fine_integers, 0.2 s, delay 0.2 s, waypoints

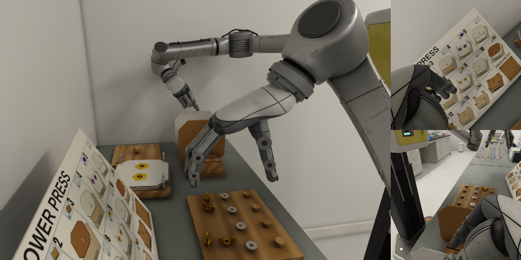R 549 -417 206, -57 -8 -82, -14 99 0, 3, tips 16 36 134, 17 65 136, 7 47 80, -11 43 72. L 519 217 257, 0 0 -100, -100 0 0, 104, tips 9 10 133, 25 -112 135, 6 -113 135, -11 -113 131. Base. Camera 599 571 454, -5 -94 -33, -100 5 2
54924,-41660,20634,1835,-25232,552,334,1620,3633,13419,1673,6471,13589,673,4703,8029,-1071,4348,7156,51936,21707,25749,22199,-22198,-46,10370,876,999,13307,2486,-11241,13486,648,-11263,13530,-1134,-11323,13129,0,0,0

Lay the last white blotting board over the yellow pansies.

54950,-41597,18352,1839,-25251,556,350,1581,3604,13439,1640,6461,13594,617,4705,7991,-1068,4346,7123,51931,21691,25749,22200,-22199,-29,10370,876,999,13307,2486,-11241,13486,648,-11263,13530,-1134,-11323,13129,2,1,0
